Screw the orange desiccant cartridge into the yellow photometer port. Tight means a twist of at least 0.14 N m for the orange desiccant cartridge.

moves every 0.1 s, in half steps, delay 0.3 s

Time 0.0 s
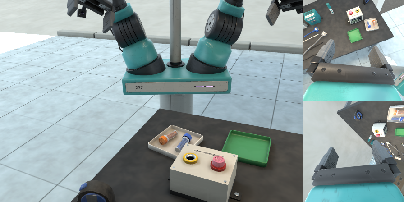C526 R462534435500563422571554544094 L592538438445555437439526575094

hold
R505504496497496499500
R513512488493490499500
R524524479490480498500
R533532469488472496500
R537536463487468495500
R540540462488466492500
R538540465492466490500
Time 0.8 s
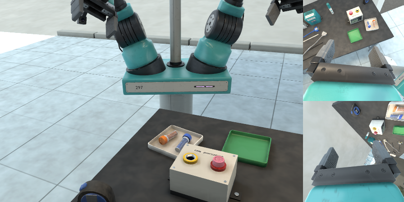C526 R466538431510559420567556549094 L592538438445555437439526575094

R538540465494464490500
R538538465495464489500
R534540467495464489500
R533540469498464490500
R533540469500464489500
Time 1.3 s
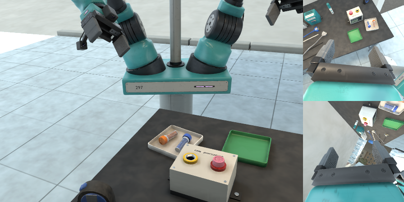C526 R477549421541549423553556564094 L592538438446555437439526575094

R533538471501464491500
R531538474502464490500
R531538474503464492500
R527538476504466494500
R528538478507464495500
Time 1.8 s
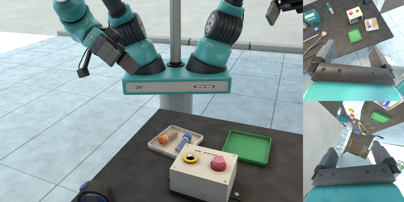C526 R487560413569543442534552579094 L592538438446555437439526575094

R527538480507464497460
R524538484506464498460
R523538486508464499460
R523538486510464502467
R521538489510466504500
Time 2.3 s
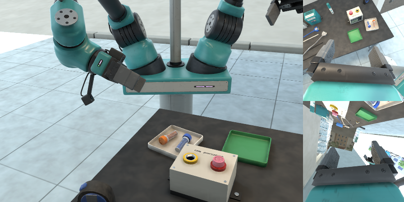C526 R494570407586542472507546589084 L592538438446555437439526575094

R520540492511466506500
R517538495511466506500
R516536496512466508500
R514536498513466512500
R513538501514468514500
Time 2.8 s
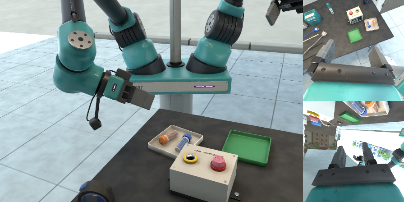C526 R500581404589546506475536590046 L592538438446555437439526575094

R510538502512470514500
R510536504515470515500
R509534507516470517500
R508532508516474517500
R506526510513478516500
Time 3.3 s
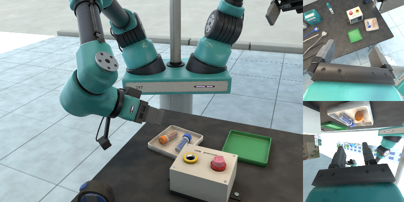C526 R503591404576553539445521581046 L592538438446555437439526575094

R504520509510484513500
R502512506508490510500
R501506502504494505500
hold
hold
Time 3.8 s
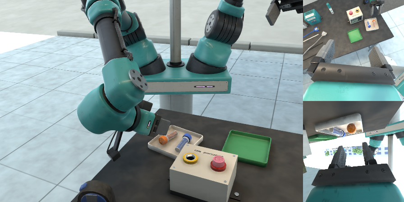C526 R504598407558556559428502569046 L592538438446555437439526575094

R500502500500500500482
R503510501
R506518504500498500500
R508524508500496500500
R509528507500496500500
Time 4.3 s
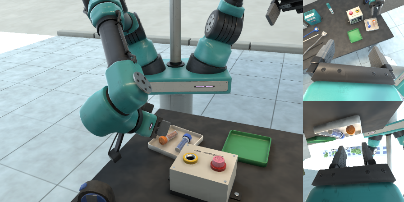C526 R504599407556556561426500567039 L592538438445555437439526575094

R509530507
R508530510500498500500
R506526508
R504518505
R503512503
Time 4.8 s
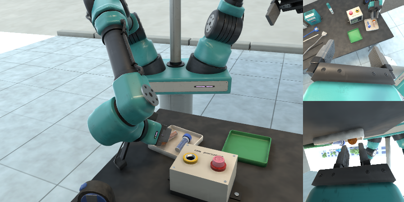C526 R507606409554556563424500565028 L592538438445555437439526575094

R503508503
hold
hold
R500500500500500500472
hold
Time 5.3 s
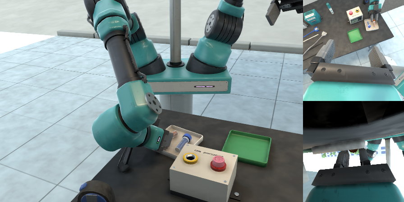C526 R508610410554556563424500565028 L592538438445555437439526575094

hold
hold
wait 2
R500480500498500501500
R499458498494496500500
R498446496485488500500
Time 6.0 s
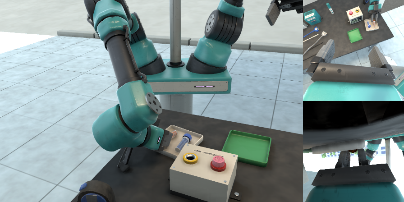C526 R508610410554556563424500565023 L592538438445555437439526575094

R498446496476482499500
R500448496471480499500
R500452494471478499500
R499454492470478500500
R501454491470478500500
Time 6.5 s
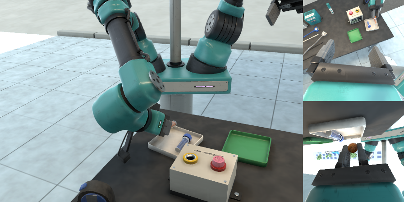C526 R507600409549563560419507558023 L592538438445555437439526575094

R502456490470480501500
R504454488470480501500
R501454487470478500500
R502456484471478499500
R505454481470478500500
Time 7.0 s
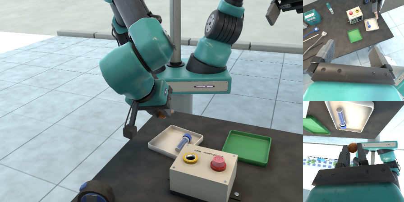C526 R508587407538578549409521537023 L592538438445555437439526575094

R507456480470478500500
R506456478470478500500
R506458474470480500500
R509460470470480500500
R510464468470478500500
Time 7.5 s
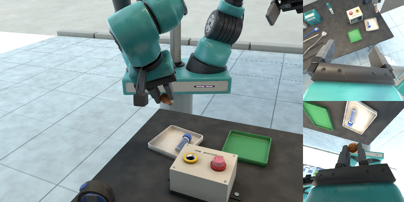C526 R509574402530590532405529509023 L592538438445555437439526575094

R513470462470478500500
R516472459470478500500
R517482456471480499500
R517492452471480499500
R517506452470480500500
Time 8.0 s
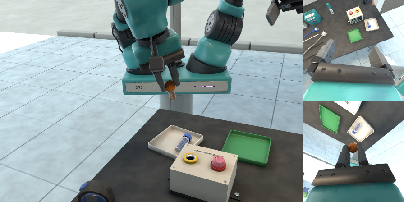C526 R511564394527596510406528481023 L592538438445555437439526575094

R518516454470478500500
R516526459470478500500
R513534464470480500500
R510538472470480500500
R510544476470478500500
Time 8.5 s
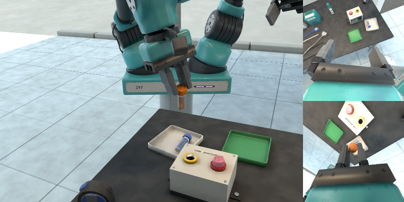C526 R516563381528595489413520455023 L592538438445555437439526575094

R506546482473482498500
R504546488478484498500
R501538493485490500500
R501528497
R502516499497500499500
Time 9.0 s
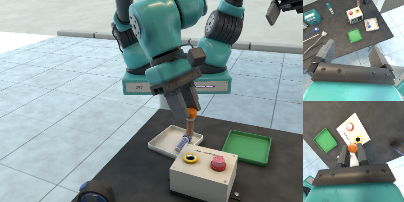C526 R519574373533589469424505435023 L592538438445555437439526575094

hold
R500500500500500500500
hold
hold
R499504498
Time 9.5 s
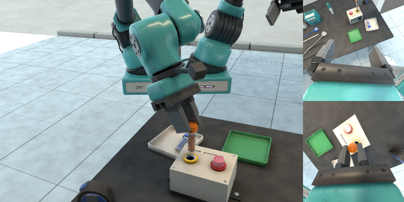C526 R520580372535587464427501431023 L592538438445555437439526575094

R498508494
R498510494
R498510496
R498508496
R499508498
R499508498
